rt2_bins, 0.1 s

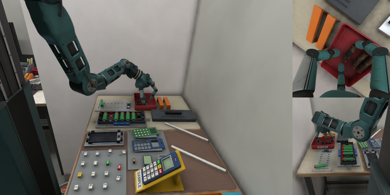R 460 281 29, 34 -2 -94, -94 5 -34, 56, tips 0 -12 145, 42 24 153, -41 24 153. Base. Camera 280 -575 496, 17 87 -46, 99 -16 5

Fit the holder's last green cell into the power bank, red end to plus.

0 128 128 128 128 128 128 166 128 128 128 128 128 128 129 128 128 128 128 128
